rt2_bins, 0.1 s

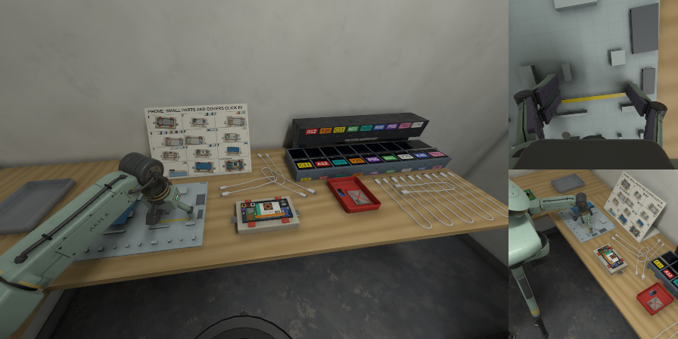R 657 202 18, 21 -1 -98, -14 -99 -2, 99. Base. Camera 241 -12 518, 78 -11 -62, -14 -99 0

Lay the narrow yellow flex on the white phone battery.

0 128 128 131 128 128 128 53 128 128 128
